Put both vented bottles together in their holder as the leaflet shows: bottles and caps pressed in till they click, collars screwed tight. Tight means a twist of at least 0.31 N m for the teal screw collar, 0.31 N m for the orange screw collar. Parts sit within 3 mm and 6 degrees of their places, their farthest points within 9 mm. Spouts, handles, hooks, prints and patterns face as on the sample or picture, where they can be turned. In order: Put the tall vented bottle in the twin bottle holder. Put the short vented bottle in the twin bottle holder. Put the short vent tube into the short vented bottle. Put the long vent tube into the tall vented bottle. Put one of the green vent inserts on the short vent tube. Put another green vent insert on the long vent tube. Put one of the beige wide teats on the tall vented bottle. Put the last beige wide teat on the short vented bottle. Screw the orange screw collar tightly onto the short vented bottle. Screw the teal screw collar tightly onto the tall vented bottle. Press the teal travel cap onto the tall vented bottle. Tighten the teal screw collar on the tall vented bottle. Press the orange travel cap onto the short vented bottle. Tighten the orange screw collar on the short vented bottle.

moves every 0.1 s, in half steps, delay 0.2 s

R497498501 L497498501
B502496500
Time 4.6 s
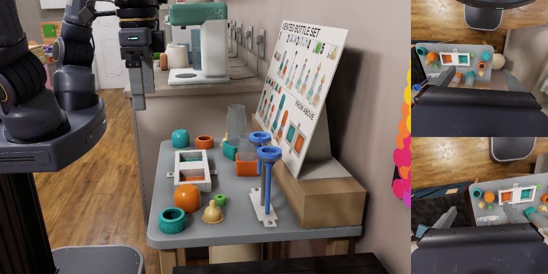C521 R469542407500600500499500600110e396460422 L462521501500600500499500600110e407456558

B507486500
R500500500 L500500500 B514472500
B520459500
B523452500
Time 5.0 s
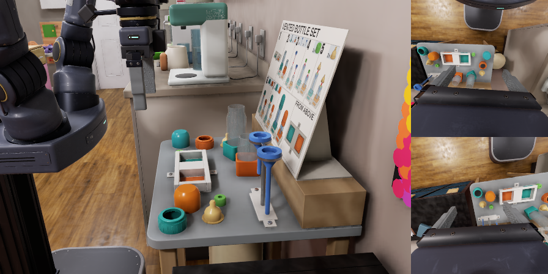C521 R471541404500600500499500600110e397460419 L463521499500600500499500600110e409456555

B526447500
B525448500
B524451500
B519461500
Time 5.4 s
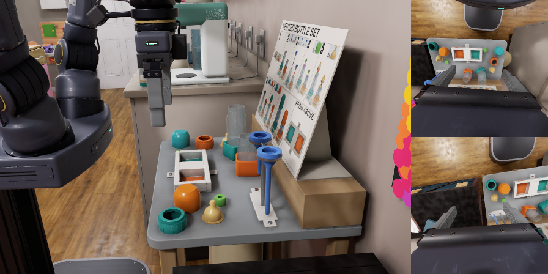C521 R480542386500600500499500600110e406460401 L472521480500600500499500600110e418456537

B513473500
B506487500
hold
hold
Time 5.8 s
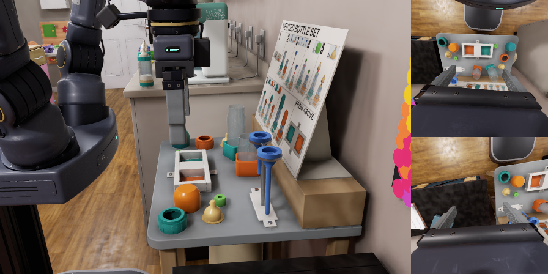C521 R489542368500600500499500600110e415460384 L481521462500600500499500600110e426456520

hold
hold
hold
hold
